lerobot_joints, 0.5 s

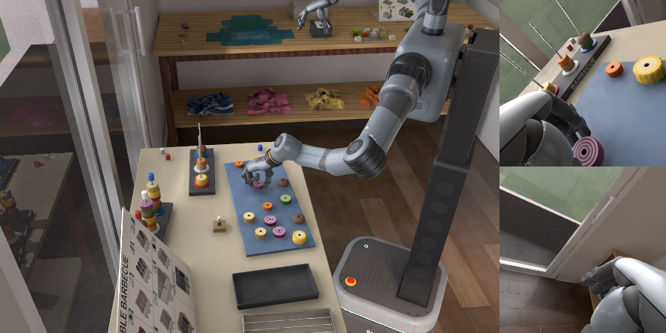R joints 50 92 -32 109 -98 71 -146, 542 -270 393, 0 0 -100, 100 0 0, 96, tips 17 -13 122, 29 106 123, 6 107 125, -18 107 121. L joints 0 73 -42 114 14 -42 71, 486 344 44, 0 0 -100, -99 -11 0, 35, tips 17 -21 123, 26 -73 125, 6 -72 124, -13 -40 60. Torso joints 735. Base. Camera -119 1554 1121, 38 -71 -60, -89 -46 -1
{"right_j1.pos": 50.0, "right_j2.pos": 92.0, "right_j3.pos": -31.7, "right_j4.pos": 109.1, "right_j5.pos": -98.1, "right_j6.pos": 71.3, "right_j7.pos": -145.7, "right_grip.pos": 100, "right_thumb_x.pos": 16.8, "right_thumb_y.pos": -12.7, "right_thumb_z.pos": 121.9, "right_index_x.pos": 29.1, "right_index_y.pos": 106.0, "right_index_z.pos": 123.5, "right_middle_x.pos": 5.6, "right_middle_y.pos": 107.0, "right_middle_z.pos": 124.6, "right_ring_x.pos": -18.0, "right_ring_y.pos": 106.8, "right_ring_z.pos": 121.1, "left_j1.pos": 0.4, "left_j2.pos": 73.2, "left_j3.pos": -41.8, "left_j4.pos": 114.0, "left_j5.pos": 14.1, "left_j6.pos": -42.3, "left_j7.pos": 71.5, "left_grip.pos": 36, "left_thumb_x.pos": 16.6, "left_thumb_y.pos": -21.0, "left_thumb_z.pos": 123.2, "left_index_x.pos": 25.9, "left_index_y.pos": -72.7, "left_index_z.pos": 124.7, "left_middle_x.pos": 5.6, "left_middle_y.pos": -71.6, "left_middle_z.pos": 124.3, "left_ring_x.pos": -13.2, "left_ring_y.pos": -40.1, "left_ring_z.pos": 59.9, "t1.pos": 734.9, "forward.pos": 0.0, "left.pos": 0.0, "turn_left.pos": 0.0}

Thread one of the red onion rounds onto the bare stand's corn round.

{"right_j1.pos": 50.0, "right_j2.pos": 92.0, "right_j3.pos": -31.7, "right_j4.pos": 109.2, "right_j5.pos": -98.1, "right_j6.pos": 71.3, "right_j7.pos": -145.7, "right_grip.pos": 100, "right_thumb_x.pos": 16.8, "right_thumb_y.pos": -12.7, "right_thumb_z.pos": 121.9, "right_index_x.pos": 29.1, "right_index_y.pos": 105.9, "right_index_z.pos": 123.5, "right_middle_x.pos": 5.6, "right_middle_y.pos": 107.0, "right_middle_z.pos": 124.6, "right_ring_x.pos": -18.0, "right_ring_y.pos": 106.8, "right_ring_z.pos": 121.1, "left_j1.pos": 14.1, "left_j2.pos": 79.0, "left_j3.pos": -40.0, "left_j4.pos": 112.7, "left_j5.pos": 35.8, "left_j6.pos": -46.3, "left_j7.pos": 60.2, "left_grip.pos": 21, "left_thumb_x.pos": 16.9, "left_thumb_y.pos": -26.7, "left_thumb_z.pos": 122.3, "left_index_x.pos": 25.9, "left_index_y.pos": -69.9, "left_index_z.pos": 123.9, "left_middle_x.pos": 5.6, "left_middle_y.pos": -69.2, "left_middle_z.pos": 123.5, "left_ring_x.pos": -13.2, "left_ring_y.pos": -41.1, "left_ring_z.pos": 57.9, "t1.pos": 735.0, "forward.pos": -0.1, "left.pos": 0.0, "turn_left.pos": 0.0}
